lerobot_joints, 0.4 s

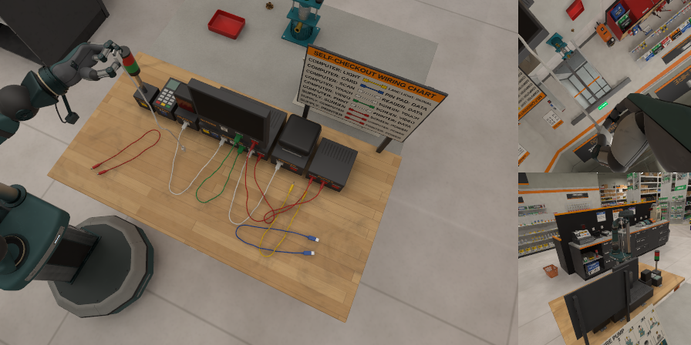R joints -60 11 66 8 -94, 421 565 1508, 91 39 13, -39 92 0, 5, tips 17 31 107, 18 58 108, 7 45 62. Torso joints 570. Base. Camera 901 252 2088, -15 31 -94, 91 42 0
{"j1.pos": -60.4, "j2.pos": 10.8, "j3.pos": 65.7, "j4.pos": 7.6, "j5.pos": -94.4, "grip.pos": 5, "thumb_x.pos": 17.3, "thumb_y.pos": 31.5, "thumb_z.pos": 107.5, "index_x.pos": 18.2, "index_y.pos": 57.9, "index_z.pos": 108.2, "middle_x.pos": 6.8, "middle_y.pos": 45.2, "middle_z.pos": 61.8, "t1.pos": 569.6, "forward.pos": 0.0, "left.pos": 0.0, "turn_left.pos": 0.0}

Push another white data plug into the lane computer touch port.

{"j1.pos": -67.8, "j2.pos": 7.2, "j3.pos": 71.1, "j4.pos": 5.5, "j5.pos": -94.6, "grip.pos": 0, "thumb_x.pos": 16.3, "thumb_y.pos": 37.5, "thumb_z.pos": 103.0, "index_x.pos": 20.7, "index_y.pos": 46.0, "index_z.pos": 100.7, "middle_x.pos": 6.8, "middle_y.pos": 45.2, "middle_z.pos": 62.2, "t1.pos": 569.6, "forward.pos": 0.2, "left.pos": 0.0, "turn_left.pos": 0.0}
